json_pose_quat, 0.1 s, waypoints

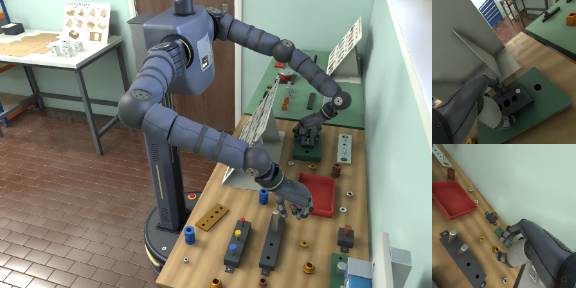R 529 -502 973, 0 0 -100, 94 33 0, 19, tips 15 30 125, 24 64 126, 6 64 125, -10 40 66, -21 39 60. L 525 94 840, -2 0 -100, 100 5 -2, 57, tips 15 -11 124, 24 -82 125, 6 -83 126, -10 -40 66, -21 -40 59. Base. Camera 563 -1204 1672, -27 78 -56, 95 30 -4
{"right": {"position": [0.529, -0.502, 0.973], "rotation": [0.002, 0.577, 0.817, -0.001], "gripper": 0.019, "thumb": [0.015, 0.030, 0.125], "index": [0.024, 0.064, 0.126], "middle": [0.006, 0.064, 0.125], "ring": [-0.010, 0.040, 0.066], "little": [-0.021, 0.039, 0.060]}, "left": {"position": [0.525, 0.094, 0.840], "rotation": [0.010, -0.690, -0.724, 0.006], "gripper": 0.057, "thumb": [0.015, -0.011, 0.124], "index": [0.024, -0.082, 0.125], "middle": [0.006, -0.083, 0.126], "ring": [-0.010, -0.040, 0.066], "little": [-0.021, -0.040, 0.059]}, "base": [0.000, 0.000, 0.000]}

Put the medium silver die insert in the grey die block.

{"right": {"position": [0.530, -0.509, 0.969], "rotation": [0.002, 0.591, 0.807, -0.001], "gripper": 0.030, "thumb": [0.015, 0.025, 0.125], "index": [0.024, 0.070, 0.126], "middle": [0.006, 0.069, 0.125]}, "left": {"position": [0.524, 0.095, 0.864], "gripper": 0.056, "ring": [-0.010, -0.041, 0.064]}, "base": [0.000, 0.000, 0.001]}
